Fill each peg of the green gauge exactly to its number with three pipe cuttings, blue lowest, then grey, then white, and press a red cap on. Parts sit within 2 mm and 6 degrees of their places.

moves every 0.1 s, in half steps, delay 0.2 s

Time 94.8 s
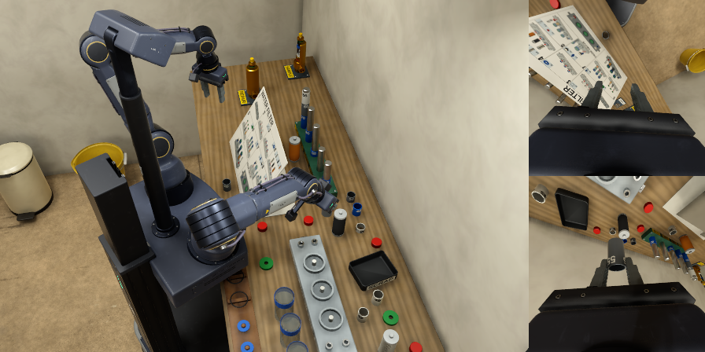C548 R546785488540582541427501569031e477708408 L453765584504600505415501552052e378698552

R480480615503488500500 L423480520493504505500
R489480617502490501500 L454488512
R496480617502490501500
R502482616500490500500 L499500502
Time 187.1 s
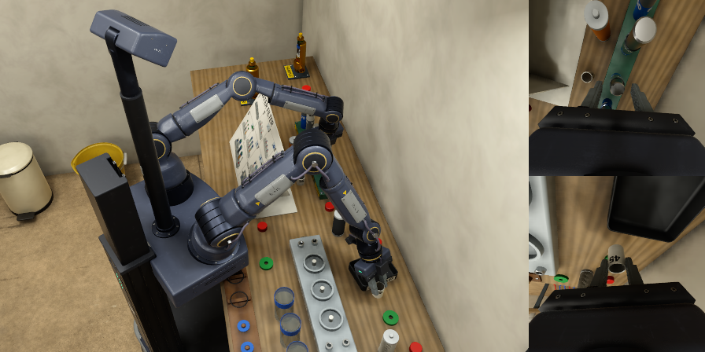C548 R587836444529591471573499569031e528717470 L551818578491598519589499545052e480742572

R472460606500466500500 L434424506497468498500
R471462610500464500500 L427426506497462498500
R471462610500464500500 L422430505496462499500
R473462608500464500500 L423432503496462499500
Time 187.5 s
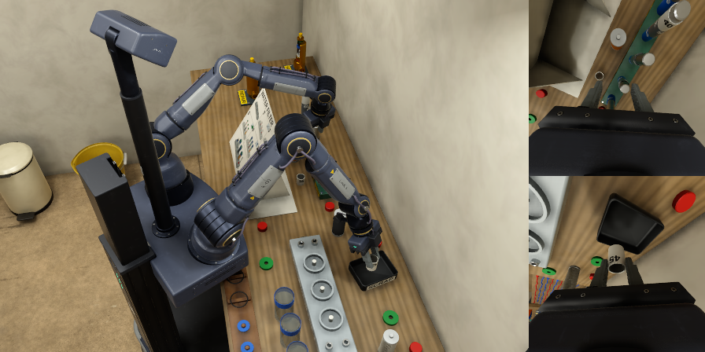C548 R583827465534591478555500583031e518709474 L540801580489598516578499562052e469728576

R474462610500464500500 L422434505497462498500
R473464608500464500500 L425438504497462498500
R472464613500462500500 L425450504497462498500
R473466611500464500500 L427466506497462498500
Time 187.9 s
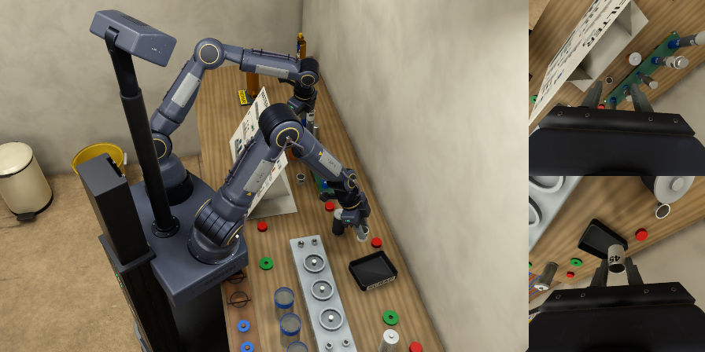C548 R578820487539591487532500595031e510704477 L525788581488599510559499581052e454716579

R472468613500464500500 L425476504497462498500
R470470614500462500500 L424478506498462496500
R469472613500462500500 L425478504498462496500
R471476610501464498500 L426478503500462497500
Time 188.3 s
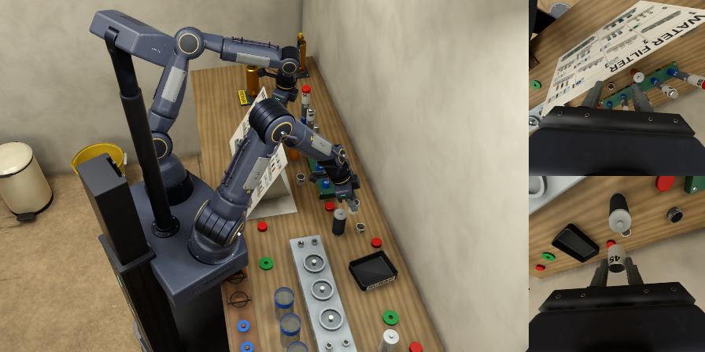C548 R571813513541591498503501600031e505703479 L508782582489599505532499595052e440708580

R472476613503464500500 L425478504498462499500
R470476612500462500500e510510516 L427478506500462497500
R469476613500462500500 L425478504498460496500
R469476613500462500500 L425478504498462496500
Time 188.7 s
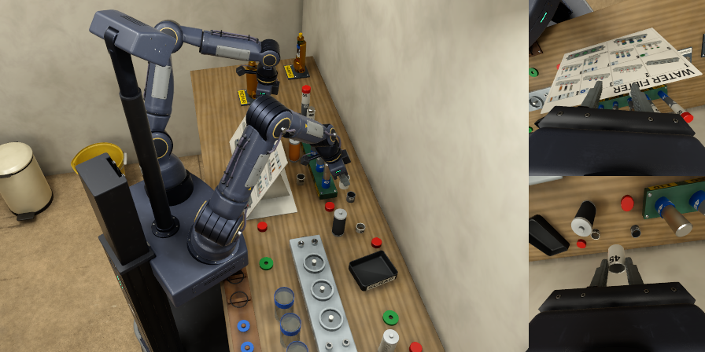C548 R567809533540591508480500598031e505704483 L495778583490599501509499600052e425702577

R470476612502462501500 L427478506500462497500
R470476612500462500500 L427478506500462497500
R470478612500462500500 L425478504501462496500
R469478613501462498500 L425478504502462497500
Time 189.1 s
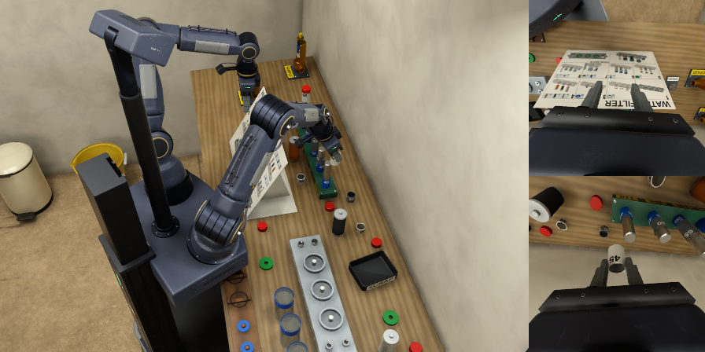C548 R560803560536591519452501588031e507707489 L478773585493600498478500597052e409698572

R470478609503464500500 L428478504501462498500
R470480609502464501500 L428478504501462498500
R469480610500462500500 L424478506502460497500
R468482608501464498500 L425478504502462497500
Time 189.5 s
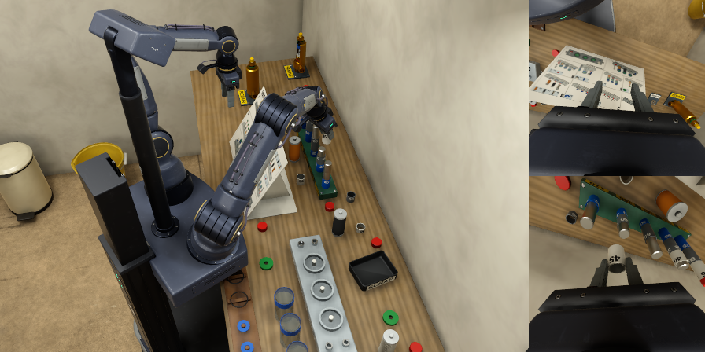C548 R554799583529592528431500572031e510714498 L463769586496600498452500588052e394696564

R473484589501470498500 L425478504501462498500
R481490566502478501500 L428478504501462498500
R489494537502486501500 L427478506502460497500
L428478504502462497500
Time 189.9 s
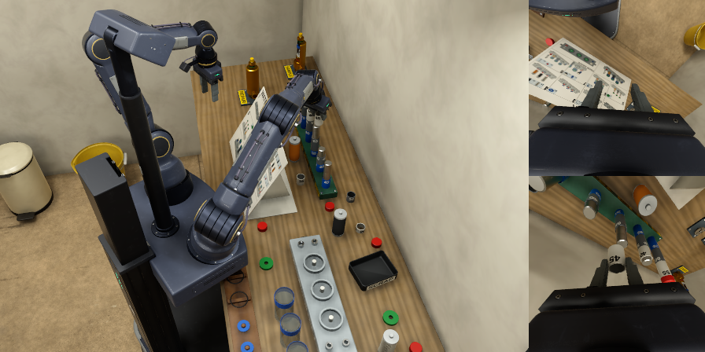C548 R549797599524591533419501558031e512723508 L450765587499600498433500574052e381698554

R500496497 L439480503503468500500
L450484501503476500500
L473492502500486500500
L490496500500494500500
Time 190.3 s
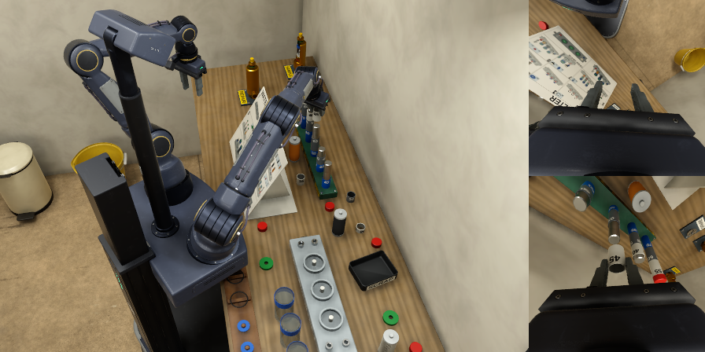C548 R549797601523591534417500556031e512724509 L437762589501600500418500557052e372700544

L500498497
hold
hold
hold
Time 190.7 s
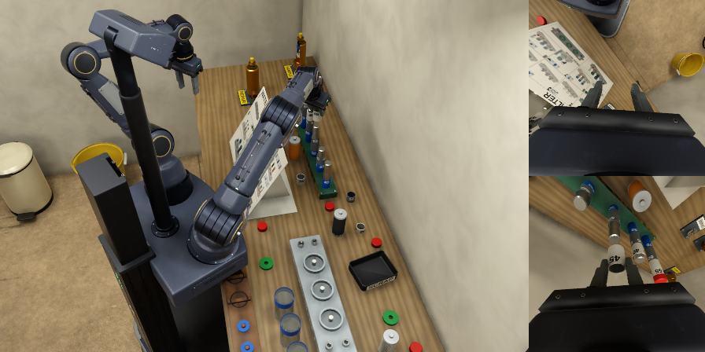C548 R549797601523591534417500556031e512724509 L436761589501600500416500554052e372700543

R501498496
L501498496
hold
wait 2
R498508493
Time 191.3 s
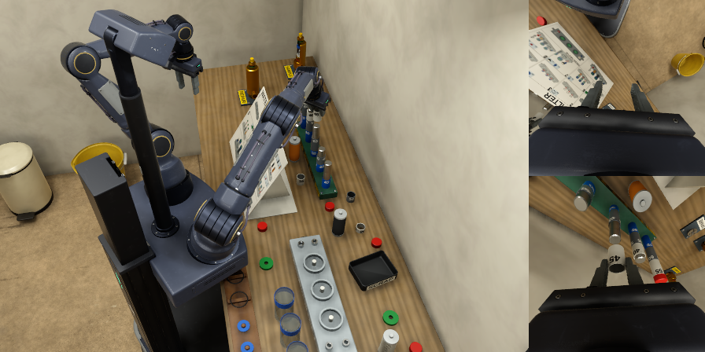C548 R549797601523591534417500556031e512724508 L436761589500600500416500554052e372700543

R499518492
R499524492
R499524494
R498524496
R500526497
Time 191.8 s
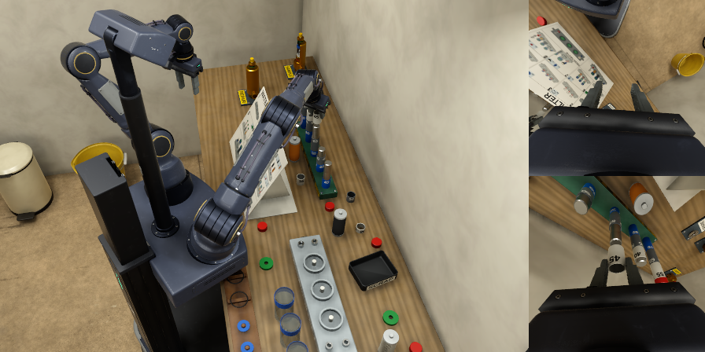C548 R549801600523591534417500556031e513724509 L436761589500600500416500554052e372700543

R500538497
R500550497
R500554497
R500552497
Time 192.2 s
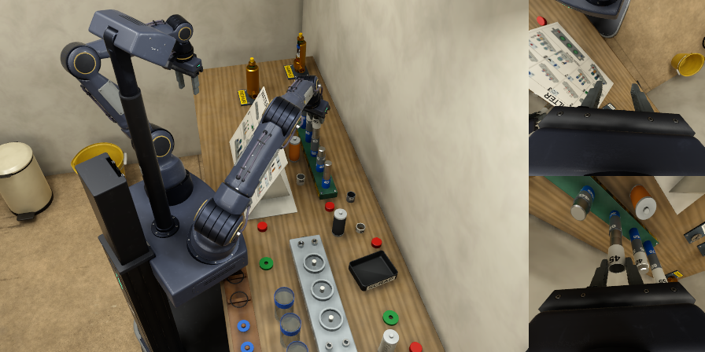C548 R549809600523591534417500556031e513727510 L436761589500600500416500554052e372700543

R500540497
R500524497500500500521
R500508497
hold
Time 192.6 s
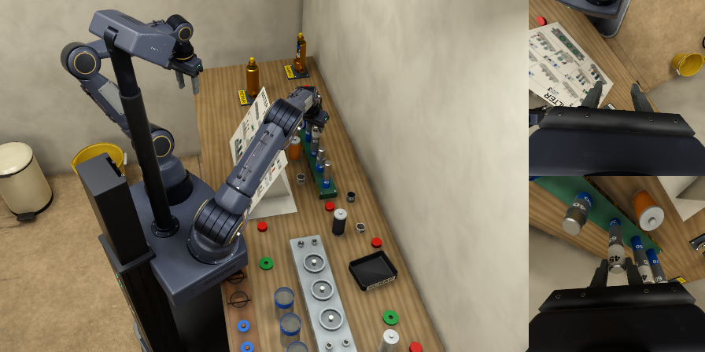C548 R549817600523591534417500556031e514730512 L436761589500600500416500554052e372700543

hold
hold
hold
hold
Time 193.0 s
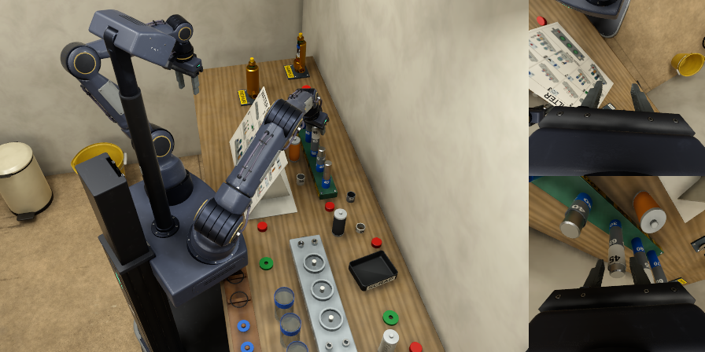C548 R549818600523591533417500556052e514730513 L436761589501600500416500554052e372700543

hold
R500470497
R500438497
R502414491500502500500
R509416479498506503500
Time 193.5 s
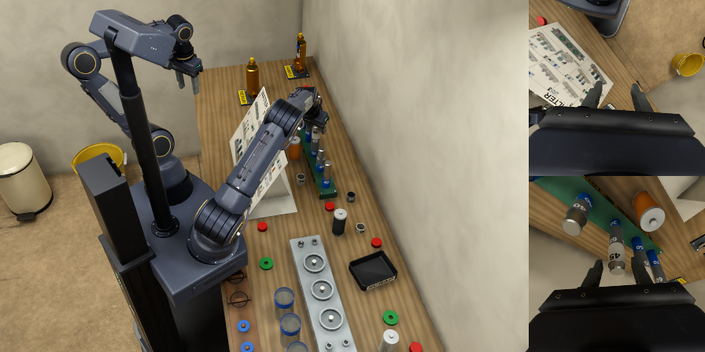C548 R549813600523591533417500556052e514728511 L436761589500600500416500554052e372700543

R523446455493512505500
R539482431488518508500
R550518412486524512500
R552534406484526513500
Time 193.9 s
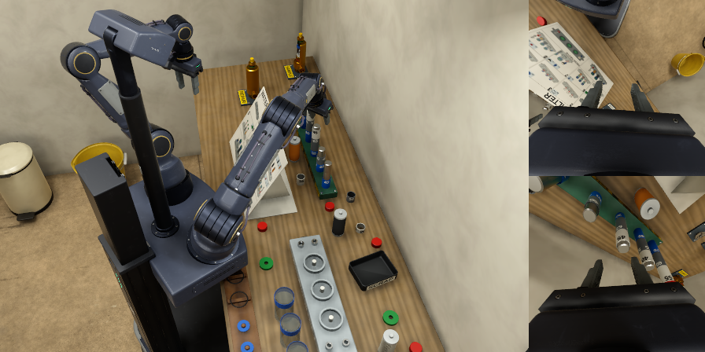C548 R555802590522594526423500564052e514723505 L436761589501600500416500554052e372700543

R551546403485526516500e538512471
R551550407486526514500e541518474
R548560410488524516500
R542568418489522514500
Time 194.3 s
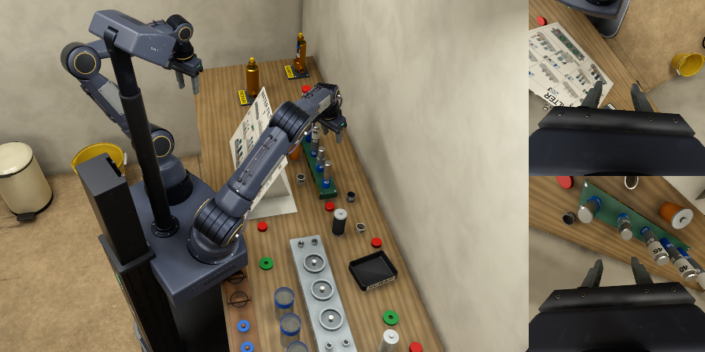C548 R564810573516598514435500576052e521724500 L436761589500600500416500554052e372700543

R538574426490520513500
R538580430490520513500
R536586432493520512500
R533586436493518512500
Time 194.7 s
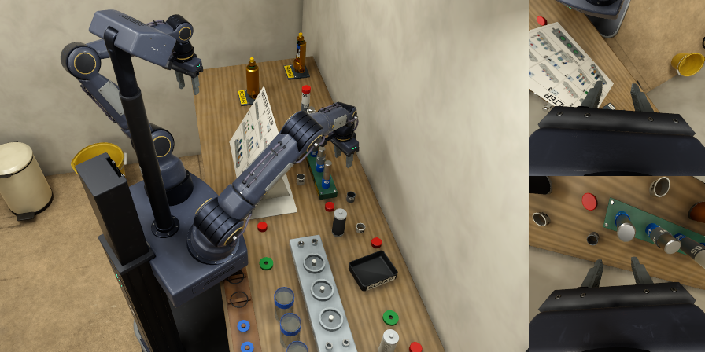C548 R572825557508600505447500585052e529731497 L436761589501600500416500554052e372700543

R527576447495514509500
R521562461497510508500
R511536476
R503512490499502502500
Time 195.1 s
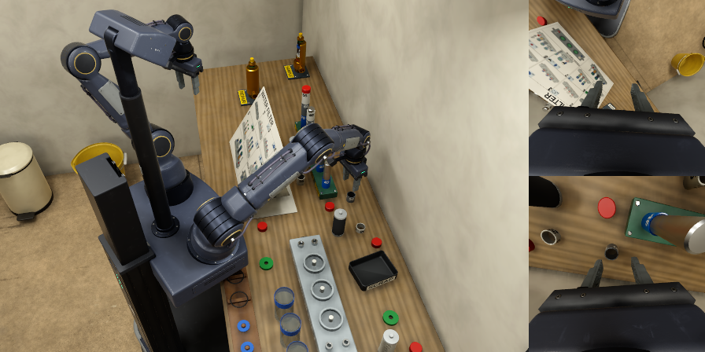C548 R578841547501600501456500590052e536740495 L436761589500600500416500554052e372700543

hold
hold
hold
hold
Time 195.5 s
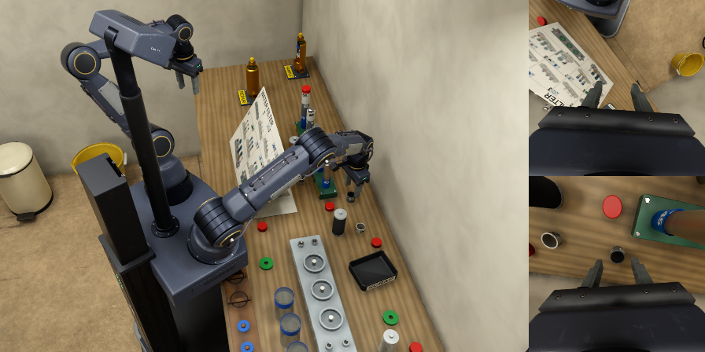C548 R579843546500600500457500590052e536741495 L436761589500600500416500554052e372700543

hold
R499500502
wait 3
R500524497
R498548496
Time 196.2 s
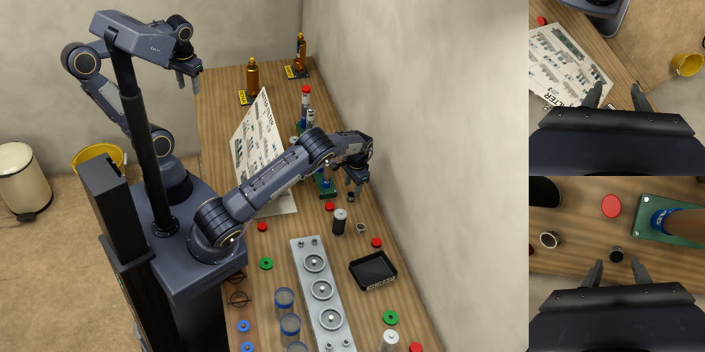C548 R579843546500600500457500590052e536742496 L436761589500600500416500554052e372700543

R498556496
R498544499
R498524499
R498508499
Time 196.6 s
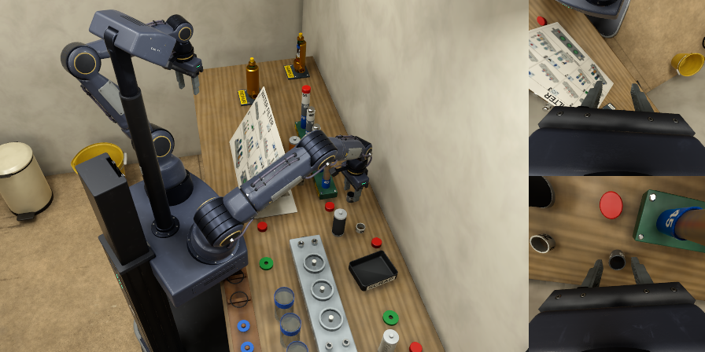C548 R579852546500600500457500590052e538747497 L436761589500600500416500554052e372700543

hold
R498498499500500500460
R498498499500500500460
R498498499500500500460
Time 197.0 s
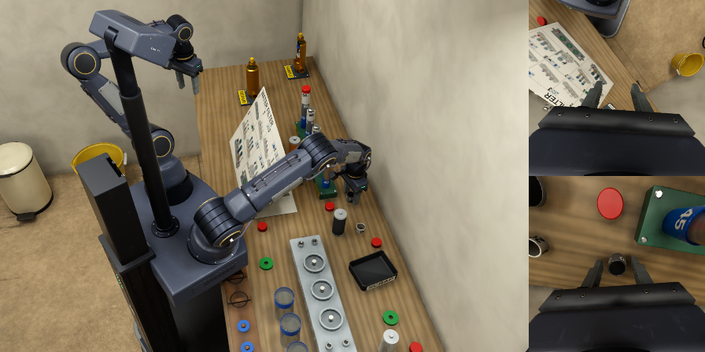C548 R579854546500600500457500590050e538748498 L436761589500600500416500554052e372700543

R500498500500500500460
R500498500500500500490
R498500499500500500490
R498498499500500500490
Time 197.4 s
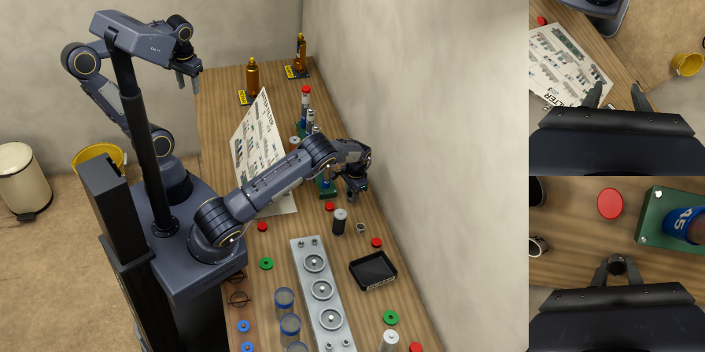C548 R579854546500600500457500590031e538749498 L436761589500600500416500554052e372700543

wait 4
R498474499
R496444499
R489416504
R483402509
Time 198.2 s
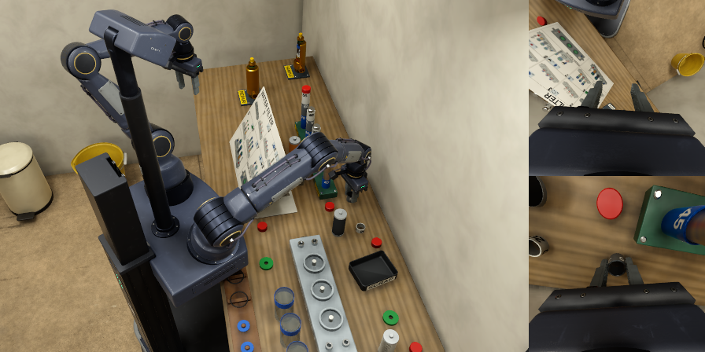C548 R579851546500600500457500590031e537745497 L436761589500600500416500554052e372700543

R478394511
R476394514
R473398514
R471400518
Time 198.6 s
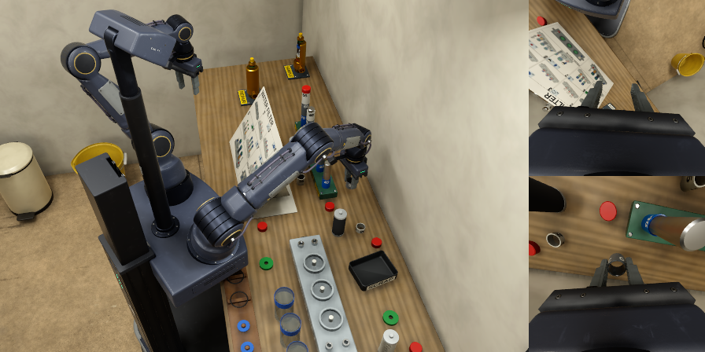C548 R576831548500600500457500590031e532733494 L436761589500600500416500554052e372700543

R457414525
R448436533
R443464536500498500500
R448482533
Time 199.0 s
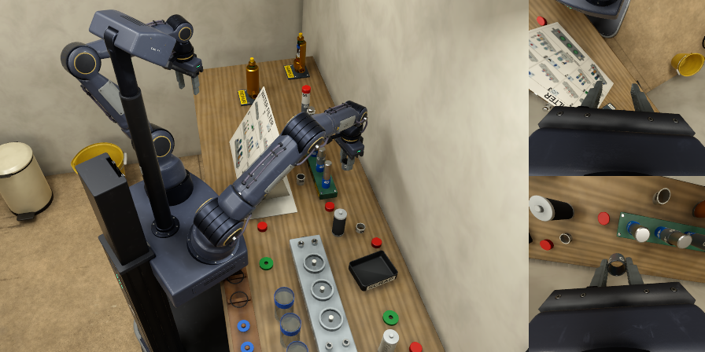C548 R568813553500600500457500590031e525724494 L436761589500600500416500554052e372700543

R463492521
hold
hold
R500500497502500501500
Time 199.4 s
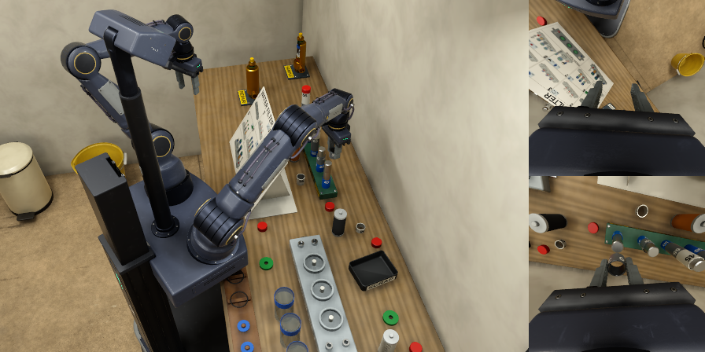C548 R560809559500600500456500590031e521722496 L436761589500600500416500554052e372700543

R498502496
R491510493
R482518488
R480522489500502500500
